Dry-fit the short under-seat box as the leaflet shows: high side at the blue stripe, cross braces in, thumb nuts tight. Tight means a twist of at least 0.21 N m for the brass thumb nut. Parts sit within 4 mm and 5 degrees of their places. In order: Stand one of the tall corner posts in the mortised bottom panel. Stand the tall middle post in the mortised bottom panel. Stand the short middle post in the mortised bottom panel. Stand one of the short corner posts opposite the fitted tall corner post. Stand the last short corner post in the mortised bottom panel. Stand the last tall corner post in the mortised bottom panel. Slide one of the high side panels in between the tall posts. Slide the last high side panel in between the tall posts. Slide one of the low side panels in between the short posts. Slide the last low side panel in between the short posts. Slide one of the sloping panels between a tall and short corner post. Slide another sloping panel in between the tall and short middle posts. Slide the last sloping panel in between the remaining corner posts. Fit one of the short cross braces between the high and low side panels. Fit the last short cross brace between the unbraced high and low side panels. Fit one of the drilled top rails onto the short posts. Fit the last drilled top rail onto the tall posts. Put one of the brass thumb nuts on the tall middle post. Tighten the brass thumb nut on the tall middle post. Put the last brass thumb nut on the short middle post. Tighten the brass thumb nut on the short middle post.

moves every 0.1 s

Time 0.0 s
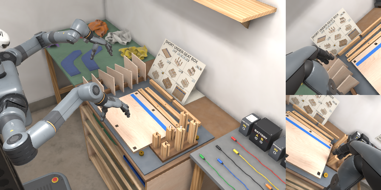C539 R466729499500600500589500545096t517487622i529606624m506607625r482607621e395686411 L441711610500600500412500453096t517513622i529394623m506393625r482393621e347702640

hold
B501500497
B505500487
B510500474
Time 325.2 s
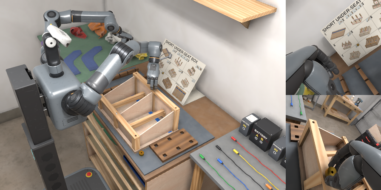C539 R519746580500600498481498402019t517526623i525562624m506562624r486543557e476666536 L477730664501600500416501445054t517513622i524442626m506443624r488467568e368672648

hold
R501499499
hold
hold
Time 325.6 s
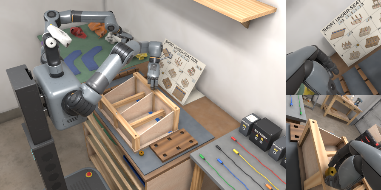C539 R519746579499600499481499402019t517526623i525562624m506562624r486543557e476666537 L477730664501600500416501445054t517513622i524442626m506443624r488467568e368672648

Rt502513497i499491497m500495498
Rt501504499i500497499m500498499
Rt500499500i500501500m500501500
Rt500499500i500502500m500501500
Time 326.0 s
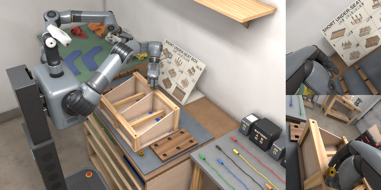C539 R519745579499600499481499402022t516524624i525563624m506563625r486543557e476666537 L477730664501600500416501445054t517513622i524442626m506443624r488467568e368672648

Rt500499500i500502500m500502500
Rt500498500i500502500m500502500
R500499500t500495500i501507500m500507500r500499501
Rt500494500i501509500m500510500r500499505
Rt500497500r500497507
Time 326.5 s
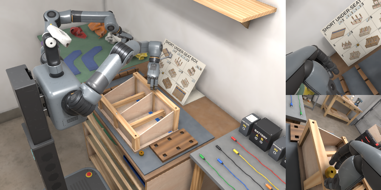C539 R519745579499600499481499402036t516520624i526571624m506572625r487542559e476666537 L477730664501600500416501445054t517513622i524442626m506443624r488467568e368672648

Rr500498507
Rm500501500r500499505
Rr500500503
R499499500500499500500
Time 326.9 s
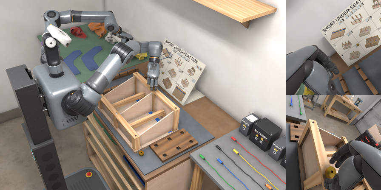C539 R519745579499600499481499402038t516519624i526574624m506574625r487540566e476666537 L477730664501600500416501445054t517513622i524442626m506443624r488467568e368672648

R500495500500490500500r500500501e501493493
R501491500500477500500e500486488
R500490500500464500500
R499491500501455500500
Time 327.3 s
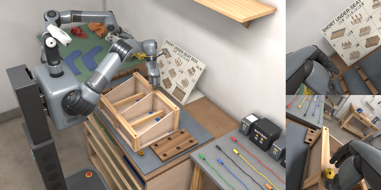C539 R519742580499600499521499402038t516519624i526574624m506574625r487540566e476661533 L477730664501600500416500445054t517513622i524442626m506443624r488467568e368672648

R499493500501449500500
R499496500500447500500e491472470
R500498500500447500500e493475467
R500499500500448500500e508484456
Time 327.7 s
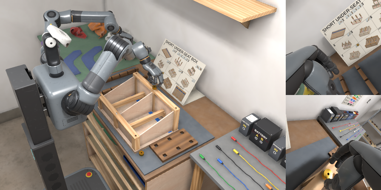C539 R519740580499600498584500446038t516519624i526574624m506574625r487540566e472649520 L477730664501600500416501445054t517513622i524442626m506443624r488467568e368672648

R499500500501448500500e523495446
R499502499501447501500e532509438
R500501499501447501500e532518437
R500500499501447501500e529526438
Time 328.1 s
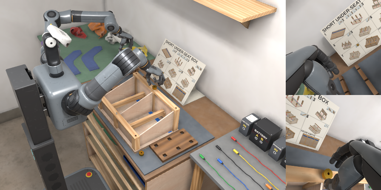C539 R518740580499600498598501522038t516519624i526574624m506574625r487540566e484651496 L477730664501600500416501445054t517513622i524442626m506443624r488467568e368672648

R500500499501447501500
R501501498501449500500
R501500499502455500500e510522465
R501500499501460501500
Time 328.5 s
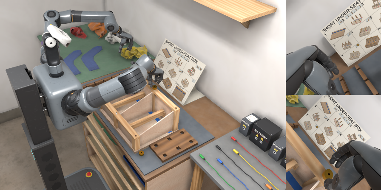C539 R518740580500600498558501581038t516519624i526574624m506574625r487540566e490661476 L477729664501600500416501445054t517513622i524442626m506443624r488467568e368672648

R502500499501462501500
R502500499501463501500e511523489
R502500499500463501500e518535492
R502501498499461500500e521541498
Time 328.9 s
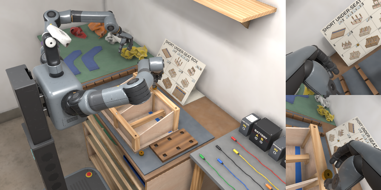C539 R518740580500600498506502600038t516519624i526574624m506574625r487540566e495671471 L477730664501600500416501445054t517513622i524442626m506443624r488467568e368672648

R501500498500456500500e522544507
R500501499500452501500
R500501499500450502500
R500500500499448501500
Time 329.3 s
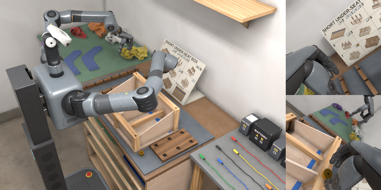C539 R518740579500600499439500579038t516519624i526574624m506574625r487540566e503686478 L477730664501600500416501445054t517513622i524442626m506443624r488467568e368672648

R500500500499446501500
R500501500499446501500e504513554
R500502500499447501500
R500501500499448500500e494504554
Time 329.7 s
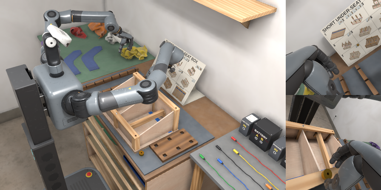C539 R518740579499600500401499512038t516519624i526574624m506574625r487540566e505692499 L477730664501600500416501445054t517513622i524442626m506443624r488467568e368672648

R499501499498449500500
R499502500498451499500e486490544
R499505500499453499500e480471540
R501505500499454499500e476466536
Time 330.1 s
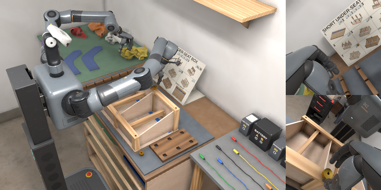C539 R518742579499600500417499444038t516519624i526574624m506574625r487540566e500688517 L477730664501600500416501445054t517513622i524442626m506443624r488467568e368672648

R501507499499460499500e481477525
R501510499499466499500e490491513
R502509499499478499500e496498505
R501504499499491499500
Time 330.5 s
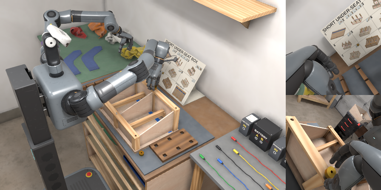C539 R519745579499600499448498415038t516519624i526574624m506574625r487540566e495682524 L477730664501600500416501445054t517513622i524442626m506443624r488467568e368672648

hold
hold
hold
hold
Rt500504500i500497500m500496500
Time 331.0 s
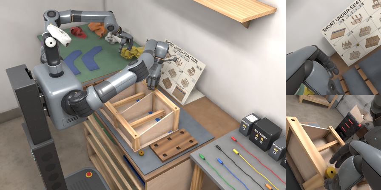C539 R518745579500600499448498415038t516519624i526574624m506574625r487540566e495682525 L477730664501600500416501445054t517513622i524442626m506443624r488467568e368672648

Rt500505500i500496500m500495500
Rt500505500i500496500m500495500
Rt500505500i500496500m500494500
Rt500504500i500496500m500494500
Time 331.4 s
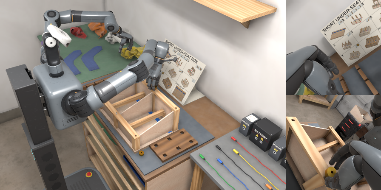C539 R519745579500600499448499415028t516524624i526569624m506568625r487540566e495682525 L477730664501600500416501445054t517513622i524442626m506443624r488467568e368672648

Rt500504500i500496500m500494500
Rt500499500i500496500m500494500
Ri500496500m500500499
Ri500496500
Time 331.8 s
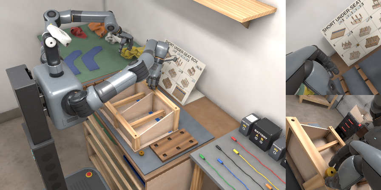C539 R518745579500600498448498415024t516524624i525564625m506564625r487540566e494682525 L477730664501600500416501445054t517513622i524442626m506443624r488467568e368672648

Ri500495500
Rt501506499i500499499m500496499
Rt501513497i500496498m500493498r500500498
Rt502519495i500494497m500491497r500500497
Rt501514497i500494499m500494498
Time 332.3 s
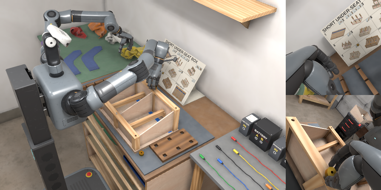C539 R519745579500600499447498415021t517526623i525563624m506563624r487540565e495682525 L477730664501600500416501445054t517513622i524442626m506443624r488467568e368672648

R500500500500504500500r500500497
R500500499500516500500r500500497
R500501499501528500500m500493498
R500501499500533500500r500500497e504501491
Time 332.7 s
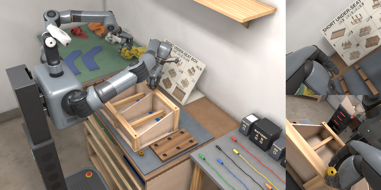C539 R518745579500600499430499429020t516527623i525563625m506563624r487540561e496683523 L477730664501600500416501445054t517513622i524442626m506443624r488467568e368672648

R500500499500534500500t503514497i500494498
R500500500500535500500t503516496i499493498m500492497r500501497e506496484
R500500500500534500500t503518495i499492497m500491496
R500500499500535500500r500501498e511501472
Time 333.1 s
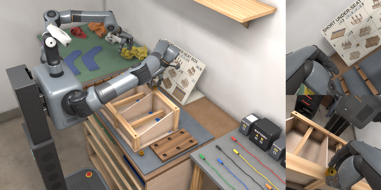C539 R518745579500600498404499472020t516527624i525563624m506563624r487541558e498681517 L477730664501600500416501445054t517513622i524442626m506443624r488467568e368672648

R500500499501535500500r500501498e515508465
R500500499501535500500e514511460
R500500499500534500500e510509461
R500500499500534500500
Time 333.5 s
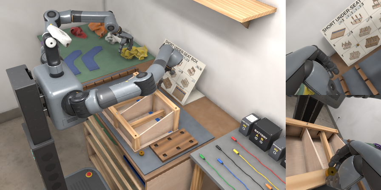C539 R518745579499600498403500524020t516527623i525563624m506563624r487542556e503685501 L477730664501600500416501445054t517513622i524442626m506443624r488467568e368672648

R500500500501534500500
R500500500501535499500
R500500499500535499500e495485468
R500500499500534500500
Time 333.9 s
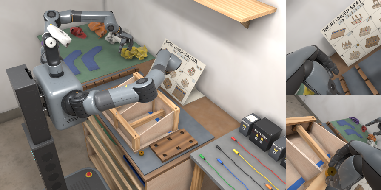C539 R518745579500600498428501569020t516527623i525563624m506563624r487542556e502681487 L477730664501600500416501445054t517513622i524442626m506443624r488467568e368672648

R500500500501534500500
R500500500501534499500e488480477
R500500500500534499500
R499500500500535499500
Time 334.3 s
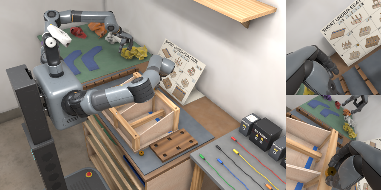C539 R518745579499600498471501596020t516527623i525563624m506563624r487542556e498673478 L477730664501600500416501445054t517513622i524442626m506443624r488467568e368672648

R499500500500534499500e482470494
R499500501500533499500
R499500501500532499500e473457517
R499500501500529499500
